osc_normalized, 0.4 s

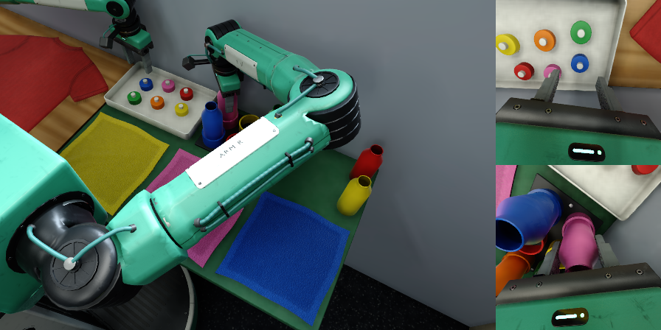R 602 -82 101, 0 1 -100, 63 78 1, 54. L 564 207 106, 0 0 -100, 1 100 0, 60. Base. Camera 76 -476 841, 44 26 -86, 56 -83 4

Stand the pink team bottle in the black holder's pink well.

[0.000, -0.004, 0.000, 0.010, 0.004, -0.001, -0.40, 0.000, 0.000, 0.000, 0.000, 0.000, 0.000, -0.09, 0.000, 0.000, 0.000]
